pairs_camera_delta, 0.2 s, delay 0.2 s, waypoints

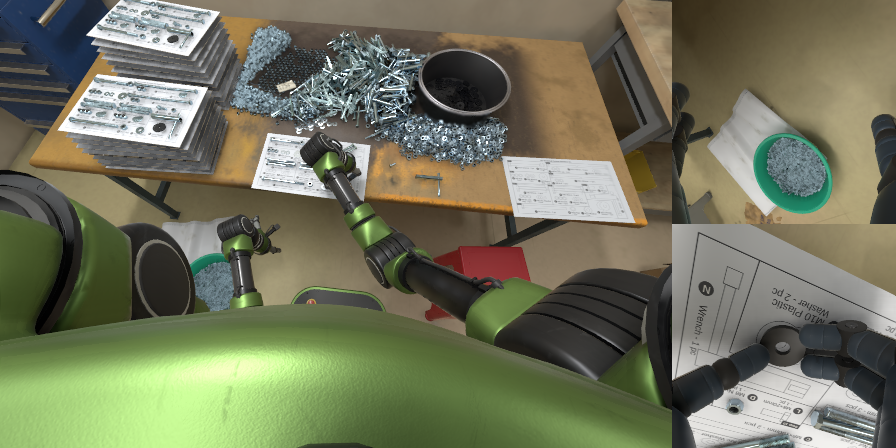R 19 -140 889, 0 35 94, -94 32 -12, 19, tips 0 -18 129, 12 18 131, -12 18 131. L -261 42 941, -8 -15 99, 57 80 17, 126, tips 0 75 145, 12 -74 147, -12 -74 147. Camera 1533, 0 -36 -93

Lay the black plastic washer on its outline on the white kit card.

R: position x=+0 y=+1 z=+1 rotation rx=-0.1 ry=+0.0 rz=+0.0 grip=+6 thumb thumb_x=+0 thumb_y=-4 thumb_z=+0 index index_x=+0 index_y=+3 index_z=+0 middle middle_x=+0 middle_y=+3 middle_z=+0 | L: position x=+1 y=+0 z=-1 rotation rx=+0.1 ry=+0.2 rz=-0.2
